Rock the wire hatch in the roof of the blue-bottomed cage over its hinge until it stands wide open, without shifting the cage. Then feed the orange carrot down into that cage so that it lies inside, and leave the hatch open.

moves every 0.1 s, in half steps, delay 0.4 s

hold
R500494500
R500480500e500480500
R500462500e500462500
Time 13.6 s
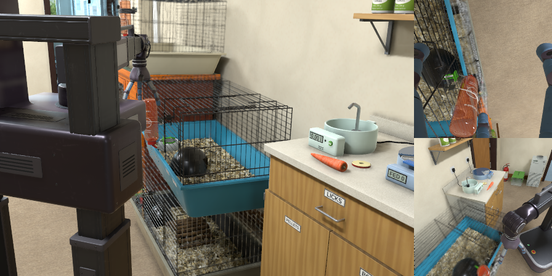C517 R427594703500600500405500532142t500418647i571541647m429541647e426533678

R500448500e500450500
R500446500e500446500
R500458500e500458500
hold
R500490500
hold
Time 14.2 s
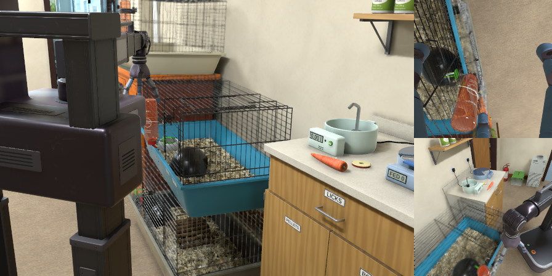C517 R427589703500600500405500532142t500418647i571541647m429541647e426526678

hold
R513500499500518500500t500504500i496498500m504498500
R527500498500540500500t500510500i492495500m508495500
R546498496500570500500t500512500i490494500m510494500
R560498495500590500500t500510500i491495500m509495500
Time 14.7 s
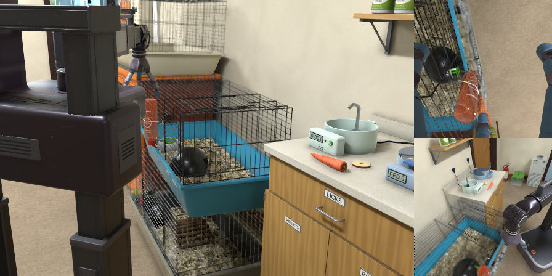C517 R427585703500600500405500532142t500418647i571541647m429541647e426523678

R566500493500604500500t500507500i491495500m509495500
R570500493500610500500t500505500i491495500m509495500
R573500494500614500500t500505500i491495500m509495500
R573500494500614500500t500506500i491495500m509495500
R573500494500614500500t500507500i491495500m509495500
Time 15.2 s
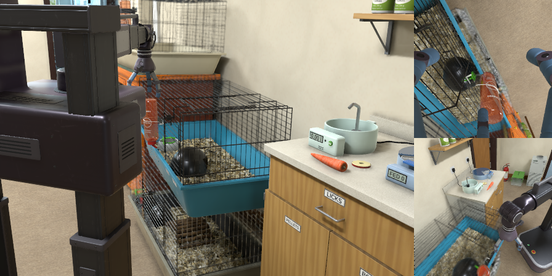C517 R436584703500600500428500569118t500433647i558533647m442533647e433523678

R573500494500614500500t500508500i491495500m509495500
R573500494500614500500t500508500i490494500m510494500
R573500494500614500500t500508500i490494500m510494500
R573500494500614500500t500508500i490494500m510494500
R573500494500614500500t500508500i489494500m511494500
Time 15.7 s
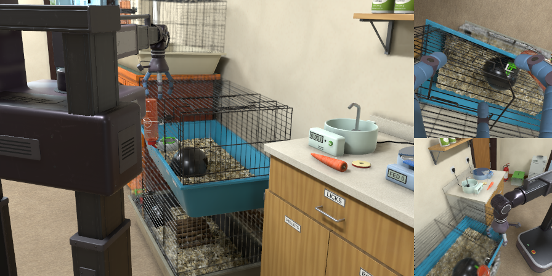C517 R449584701500600500489500599094t500441647i546526647m454526647e443523677

R573500494499614498500t500511500i489494500m511494500
R570500493499610498500t500512499i489493499m511493499
R561500494500596500500t500513499i489493499m511493499
R550500494500576500500t500513500i490494500m510494500
R531500498500550500500t500512500i496498500m504498500
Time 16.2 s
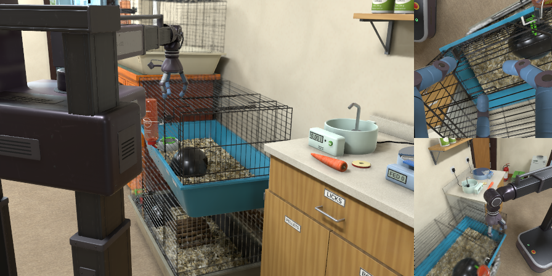C517 R463584700500600500562500578063t500454647i531518647m469518647e455523676

Rt500512500i496498500m504498500
R504500500t500503499i495497498m505497498
Rt500511495i481489491m519489491
Rt500504500i499500500m501500500
Rt500508498i493496496m507496496
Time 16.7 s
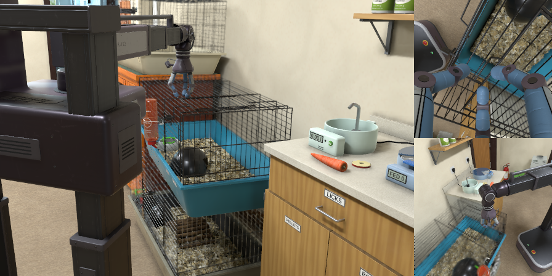C517 R474584699500600500595500532028t500475647i518510647m482510647e465523675

Rt500516493i485491489m515491489
Rt500499502i506504503m494504503
R501500502
R504500502500498500500
Ri505503502m495503502
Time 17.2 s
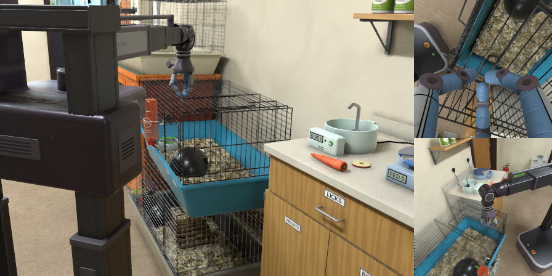C517 R474584699500600500595500531001t500488643i506503641m494503641e466523675

hold
hold
hold
R500506500
R500518500e500518500
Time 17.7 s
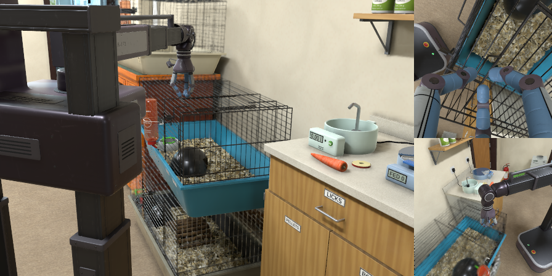C517 R474584699500600500595500532020t500482647i516509646m484509646e466523676

R500536500e500536500
R500548500e500548500
R500550500e500550500
R500538500e500538500
R500522500
hold
Ri501502501m499502501
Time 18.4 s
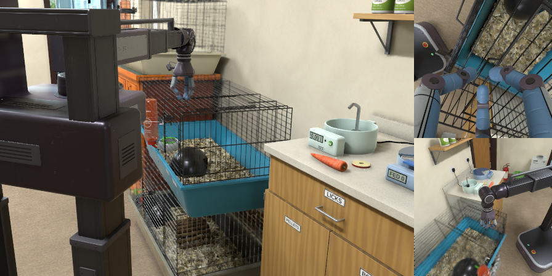C517 R474589699500600500595500532020t500482647i516509646m484509646e466527675

hold
Ri502503502m498503502
Ri502504502m498504502
Ri503504502m497504502
Rt500506500i497500501m503500501
Ri496499501m503499501
Rt500506500m504499501
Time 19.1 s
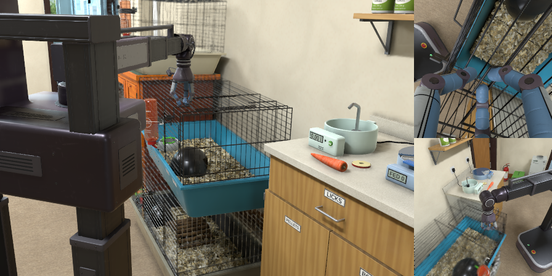C517 R474593699500600500595500532018t500482647i515508646m486508646e466532675

Rt500506500i495498500m505498500
Rt500506500i495498500m505498500
Rt500501500i495498500m505498500
Ri495497500m505498500
Rt500505498i497499498m503499498
R500500500501500495500t500509496i493497495m506497495
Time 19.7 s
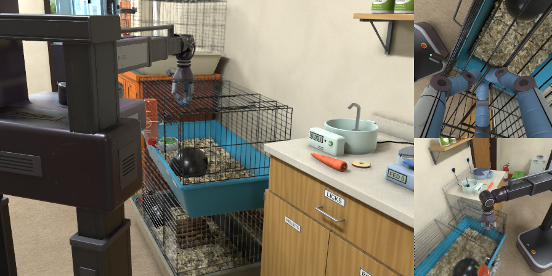C517 R474594699500600500595500532006t500489647i510505647m490505647e466532675

R498498501506500487500i493497495m507497495
R497496499508500474500t500509495i492496495m508496495
R496492498512500462500t500509496i492496495m509496495
R495484499516500453500t500510496i491495495m510495495
R495476499519500449500t500510495i490495494m510495494
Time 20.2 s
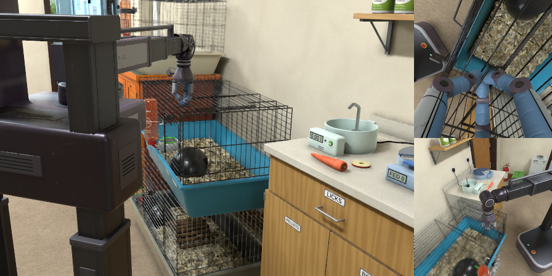C517 R474593699501600500595499532000t500491647i506503646m494503646e466532675

R496466498519498449500
R496458498518498448500
R499450498518500448500t500509495i489494493m511494493
R503442501519500447500
R505436501519500447500t500509495
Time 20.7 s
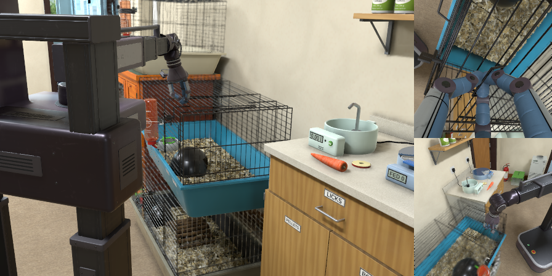C517 R474590699531595510590468530000t500494646i506503646m494503646e449532668

R509430504519500447500
R515422505519500447500
R520416507519500447500
R528410509518500448500
R535404512518500448500
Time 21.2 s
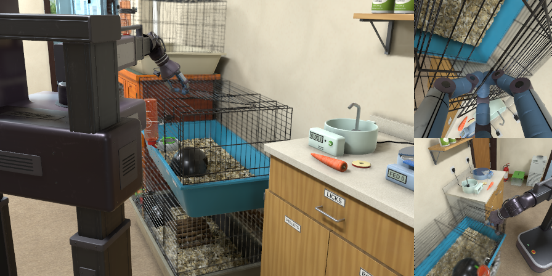C517 R476579699562576521572435524000t500494646i506503646m494503646e434532662

R545400517518500448500
R556398520519500449500
R562408521517500455500
R556422520513500464500
R543446514508500474500
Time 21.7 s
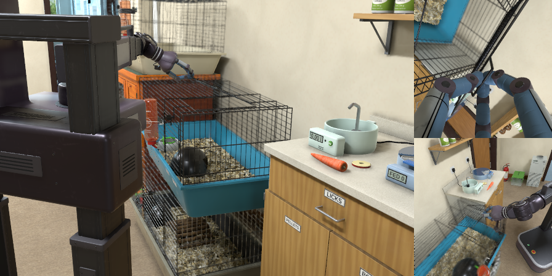C517 R482561702584546528544411515000t500494646i506503646m494503646e428532659

R526466508
hold
hold
hold
R500500500
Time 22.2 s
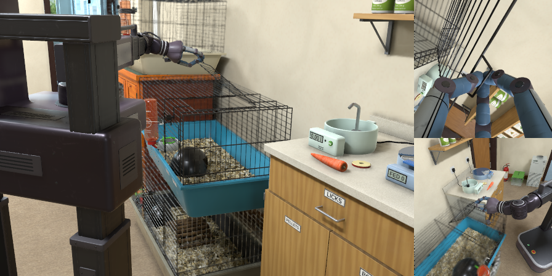C517 R492546705592523531522403507000t500494646i506503646m494503646e432532661

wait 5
Rt500508496i490495495m510494495
Rt500515495i493498499m506497499
Rt500528492i501504506m497502506
Rt500538485i510510509m492504508
Rt500535483i506505506m487504507
Ri505501503m496498502
Rt500527482i499495500m499492500
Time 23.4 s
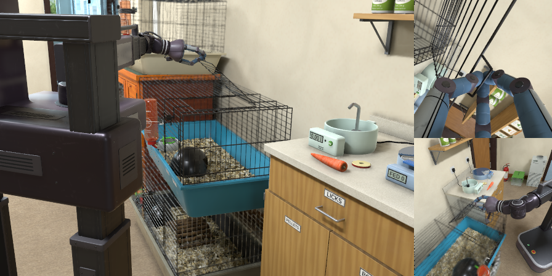C517 R493545705592522531521402507000t500495647i506505648m494505648e433532661

Rt500515491i497494499m502493499
R491496496t500514491i494491492m505491492
Rt500503497i497488476m505490475
Rt500495499i500490460m501492460
Rt500494499i505494462m494495460
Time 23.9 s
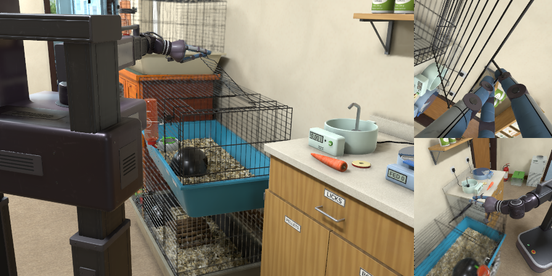C517 R494546706592523531522403507023t500509647i514520656m485519656e434532662

Ri507500474m495499477
Rt500499499i507502490m496500489
Ri504501495m496501497
R499500498t500502498i502500498m497500498
R504500502492498495500
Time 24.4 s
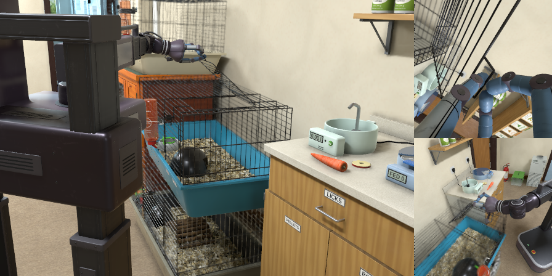C517 R493546706592523531521403507001t500500649i509508620m490509619e433532661

R513498506476494491500t500504497
R519496512454488481500t500504497
R522490513431484471500t500504497
R523484514416482462500
R521480515409482457500
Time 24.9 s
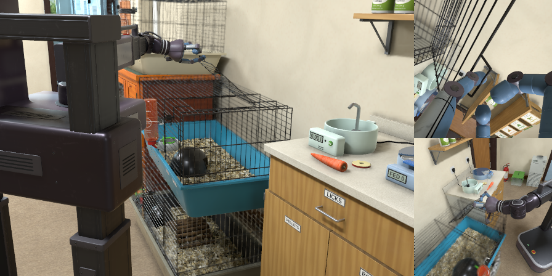C517 R493546706592522531520402509010t500498648i516509608m484509609e433532662

R524478516405482454500
R529476518405482454500
R537472520404484453500
R545468520403486451500t500501500
R556464523405490450500
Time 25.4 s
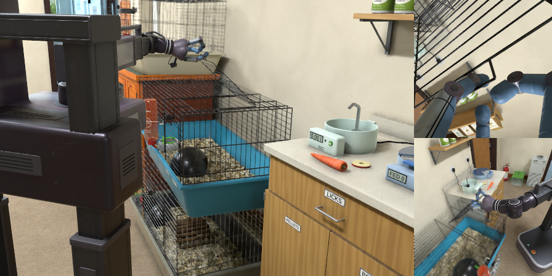C517 R497543708593518531497417556010t500502645i516510608m484509609e436532664

R568462527405492447500t500501501
R583458530405496447500t500500501
R598458535405498447500t500500501
R610462536409500450500t500499501
R617466540411502453500
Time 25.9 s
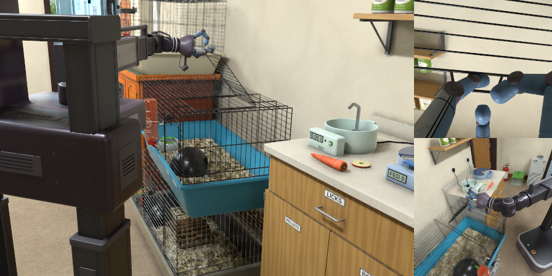C517 R506537712594508532471473592010t500501645i516510608m484509609e444532668

R623474538417504459500
R623482538420504464500
R626492539426504470500
R626500539430504477500
R619508536436504482500
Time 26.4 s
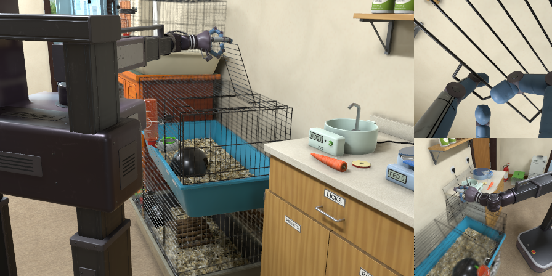C517 R526529719595495532473542587009t500501647i516510608m484509609e462532676

R605514531446504488500
R584514527456502493500
R563514520468502498500
R538506512480500498500t500500499
R513494502492500495500
